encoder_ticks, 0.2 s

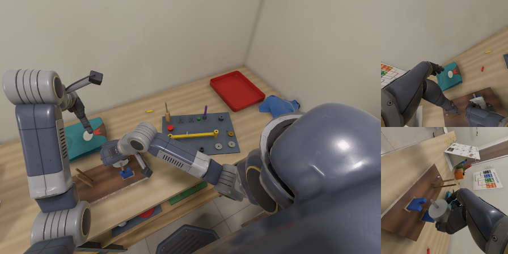R joints 15 20 -47 95 26 -63 -58, 499 13 143, 49 -7 -87, 15 99 0, 33, tips 15 13 124, 14 78 125, 6 45 63, -10 42 56, -22 42 51. L joints -14 51 -13 87 -5 -103 23, 571 34 324, 0 0 -100, -100 0 0, 96, tips 15 12 123, 21 -106 124, 4 -106 125, -13 -107 122, -28 -104 102. Torso joints 686. Base. Camera 95 -43 739, 49 -34 -80, -57 -82 0
2222,2276,1517,3123,2346,1333,1383,33,15,13,124,14,78,125,6,45,63,-10,42,56,-22,42,51,1884,2628,1903,3036,1987,875,2307,96,15,12,123,21,-106,124,4,-106,125,-13,-107,122,-28,-104,102,686,0,0,2048

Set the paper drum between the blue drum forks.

2225,2259,1514,3100,2343,1365,1363,18,16,36,120,17,55,120,6,45,63,-10,42,56,-21,41,51,1884,2628,1903,3036,1987,876,2307,96,15,12,123,21,-106,124,4,-106,125,-13,-107,122,-28,-104,102,686,0,0,2048
